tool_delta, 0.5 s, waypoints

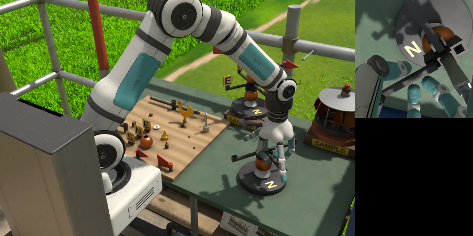R 264 771 943, 1 100 -2, 94 0 35, 22, tips 0 -19 146, 112 -36 130, 11 15 147, -11 15 147, -109 -35 133. Base. Camera 901, -3 54 84, 100 5 0

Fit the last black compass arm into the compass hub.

R500500492500500500501t500499500i500500500m500500500r500500500l497499497 B500500500
